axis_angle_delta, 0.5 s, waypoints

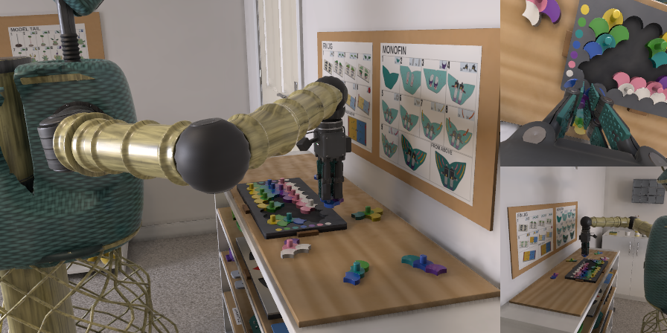R 659 -272 95, 0 -1 -100, -4 100 -1, 12. Base. Camera 329 -1420 479, 12 96 -26, 99 -13 -5

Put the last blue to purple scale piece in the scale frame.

position: -7.2 11.6 -0.6; rotation: 0.12 0.07 0.99 5.5; gripper: 0.0
base: 0.0 0.0 0.0
